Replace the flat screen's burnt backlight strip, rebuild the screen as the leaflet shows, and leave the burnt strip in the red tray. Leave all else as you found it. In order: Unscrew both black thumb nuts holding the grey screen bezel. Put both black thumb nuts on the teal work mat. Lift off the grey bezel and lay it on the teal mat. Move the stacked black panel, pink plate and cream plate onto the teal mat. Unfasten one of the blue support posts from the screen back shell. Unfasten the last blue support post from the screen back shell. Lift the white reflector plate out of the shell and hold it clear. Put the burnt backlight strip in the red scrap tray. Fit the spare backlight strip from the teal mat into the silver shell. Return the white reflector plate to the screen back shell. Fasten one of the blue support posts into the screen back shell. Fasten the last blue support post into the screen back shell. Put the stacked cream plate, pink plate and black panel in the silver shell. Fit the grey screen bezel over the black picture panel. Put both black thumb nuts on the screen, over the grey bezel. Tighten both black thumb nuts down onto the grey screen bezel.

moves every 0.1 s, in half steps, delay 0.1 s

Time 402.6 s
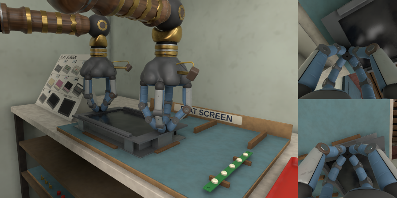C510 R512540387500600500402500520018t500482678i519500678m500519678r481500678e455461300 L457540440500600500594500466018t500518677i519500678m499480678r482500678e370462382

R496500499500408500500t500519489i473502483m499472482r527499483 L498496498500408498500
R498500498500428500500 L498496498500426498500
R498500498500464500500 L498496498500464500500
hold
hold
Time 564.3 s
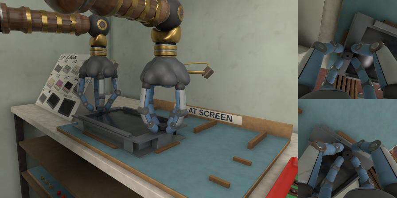C510 R512540387500600500420500440033t500474679i527500679m500526679r474500679e454461300 L457540440500600500593500536034t500526679i527500679m500473679r473500679e370462382

R500500498500504500500t500503499i496500499m500496499r505500498 L500498498500506500500t500498499i497500498m500504498r503500498
R498498498500510500500t500505496i493500495m500492495r508500494 L498500498500510500500t500496497i493500495m500507495r507500495
R498500498500518500500t500509494i487500492m500486491r514500491 L498500498500518500500t500492494i487500491m500513491r513500491
R498498500500536500500t500511493i485500491m500484490r516500490 L498498498500536500500t500489494i484500491m500515491r515500492
R498496498500556500500m500485492r515500492 L498496498500556500500i486501493m500514493
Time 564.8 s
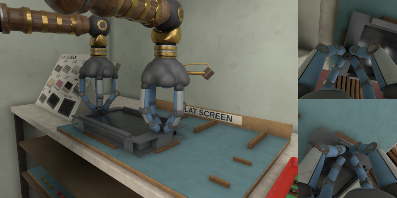C510 R512540388500600500413500450019t500481678i520499677m500519678r481500678e455461300 L457540440500600500597500524020t500520677i520499677m500480677r480501677e371462382

R498496498500574500500m499486492r514499492 L498496498500574500500t500491495m501513493
R498496498500588500500t500510495i486501493 L498496498500588498500
R498496498500592500500 L498496498500592498500r513498493
R498496498500592500500 L498496498500592500500i487502493m502513493
R498496498502592500500 L498496498500592500500
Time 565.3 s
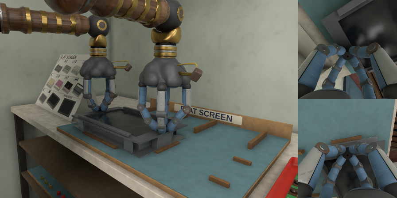C510 R512540387500600500401500517019t500481678i520499677m500519677r481500677e454461300 L457540440500600500590500456019t500520677i519499677m499481677r480501677e370462381

R498496498502592500500 L498496498500592500500
R498496498500592500500 L498496498500592500500
R498496500500592500500 L498496498500592500500
R498496500500592500500 L498496498500592500500
R498496500502592500500 L498496498500592500500
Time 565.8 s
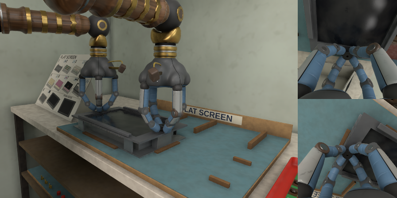C510 R512540387501600500460500592019t500481678i520499677m500519678r481500678e454461300 L457540440500600500512500401020t500520677i519499677m500481677r480500677e370462381

R498496500502592500500 L498496500500592500500
R498496500502592502500i486502492m499486492r514498492 L498496500500592500500
R498496500502592502500 L498496498500590500500i486503492
R498496500500590500500 L498496498500590500500
R498496500500590500500 L498496500500592500500
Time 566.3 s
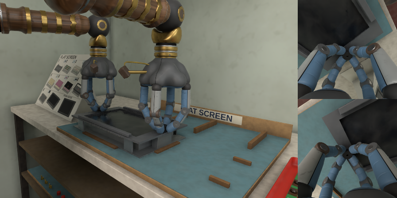C510 R512540387500600500547500588019t500481678i520500677m500519678r481500678e454461300 L457540440500600500431500428020t500520677i519500677m500481677r480500677e370462381

R498496500502592500500 L498496500500592500500
R498496500502592500500 L498494500500592500500
R498496500500592500500 L498494500500592500500
R498496500500592500500i487500493r514499493 L498496500500592500500
R498496500502592500500 L498496500500592500500
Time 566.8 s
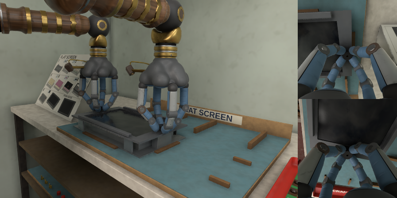C510 R512541387500600500598500519019t500481678i519500677m499519678r481499678e454461300 L457540440500600500400500510020t500520677i519500677m500481677r480500677e370462382

R498496500502592500500 L498494500500592500500
R498496500500592500500 L498494500500592500500
R498496500500586500500 L498496500500584500500
R498496500500552498500 L498496500502552500500
R498496500500516498500
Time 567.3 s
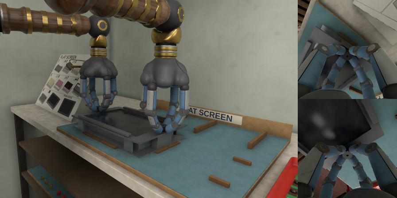C510 R512541387500600500580500439019t500481678i519500677m499519678r481500678e454461300 L457540440500600499440500580020t500520677i519500677m500481677r480500677e370462382

hold
hold
Rt500505497i493500496m500493496r507499496 Lt500495498i493502497m501507497r506500497
R498496500500496500500t500501500i499500500m500499500r501500500 L498494500500496500500t500501500i499500500m500501500r501500500
R498496500500488500500t500499500i501500500m500501500r499500500 L498494500500488500500i501500500m500499500r499500500
R500496500500478500500t500498500i502500500m500501500r498500500 L498496500500478500500t500502499i501500499m500499499r499500499
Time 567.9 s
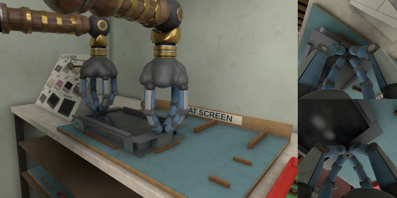C510 R512540387500600500578500438020t500481678i520500677m499520678r481500678e454461300 L457540440499600500442500582020t500520678i520500678m500480678r480500677e370462382

R500496498500458500500t500498499i502500499m500502499r498500499 L498498500500458500500i502500499m500498499r498500499
R498498498500440500500t500497499i503500499m501502499r498500499 L498498498500440500500t500503500i502500499m500498499r497500499
R498500498500424500500t500493500i506500501m501507500r494501500 L500498498500424500500t500503501i504500500m499497500r496501500
R498500498500414500500r493501501 L500500498500414500500i503500500m499498500r498500501
R498498498500410500500t500495501i505500502 L498500498500410500500t500503501i503500501m500497501r498500501
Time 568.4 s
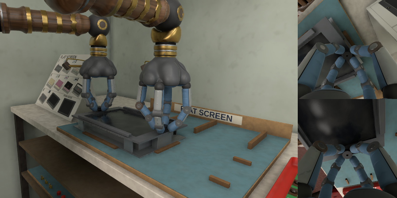C510 R512540388500600500598500481028t500476678i524500677m499524678r476500678e454461300 L457540440499600500411500545028t500524677i523500677m500476677r476500677e371462382

R498498498500408500500m500502501r498500500 L498498498500408500500t500503501i503500501m500497501r498500501
R498500498500408500500 L498498498500408500500t500503501i503500501m500497501r497500501
R498500498500410498500 L498498498500410500500
R500498500500410498500 L498498500500410500500t500502500r498500501
R500498500498408500500 L498498500502408500500
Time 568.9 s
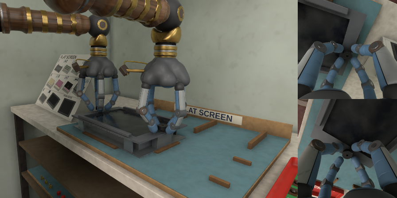C510 R512540387500600501582500558038t500471678i528500679m500529679r471500678e454461300 L457540440499600500405499468035t500527679i527500678m500473678r473500678e371462382

R498498500498408500500 L500498498502408500500t500501500m500499500
R498498498500410500500 L500500498500410500500
R498498498500410500500 L498498500500410498500
R498498498500408500500 L498498500500410498500
R498498498500408498500 L498498498500408500500
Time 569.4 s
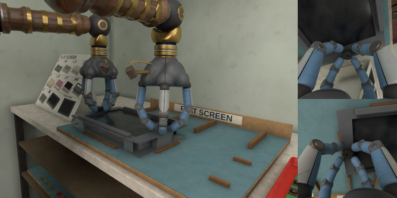C510 R512540387500600500507500600038t500471678i528500679m500529679r472500678e454461300 L457540440499600500466500406038t500529679i528500678m500472679r472500679e371462382

R500500498500410498500 L498498498500408500500
R500500500500410500500 L498498498500410500500
R498498500500410500500 L498500500500410500500
R498498498500410498500 L500500500500408500500
R498498498500408498500 L500498498502408500500
